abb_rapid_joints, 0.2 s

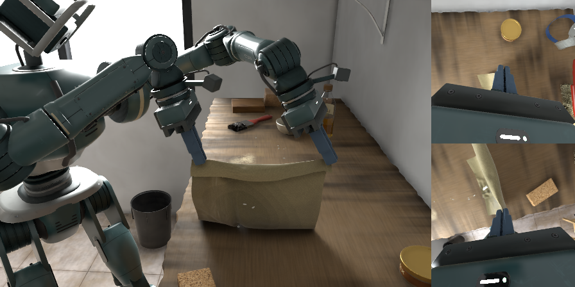R joints 94 -5 -64 75 -106 101 39, 477 118 1111, 26 20 -94, 60 -80 0, 2. L joints -61 147 64 68 -90 73 56, 657 292 1111, 47 20 -86, 39 -92 0, 2. Torso joints 371. Camera 960 -298 1417, -66 63 -40, 70 72 -2
T_ROB_R: MoveAbsJ [94.0,-4.7,-63.7,75.1,-106.0,101.4,39.1], vmax, fine, tool0;
T_ROB_R: g_MoveTo 1.9;
T_ROB_L: MoveAbsJ [-60.5,147.0,64.3,67.9,-89.5,73.4,55.7], vmax, fine, tool0;
T_ROB_L: g_MoveTo 1.8;
Set_torso [371.1];

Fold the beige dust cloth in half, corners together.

T_ROB_R: g_MoveTo 0.0;
T_ROB_L: g_MoveTo 0.2;
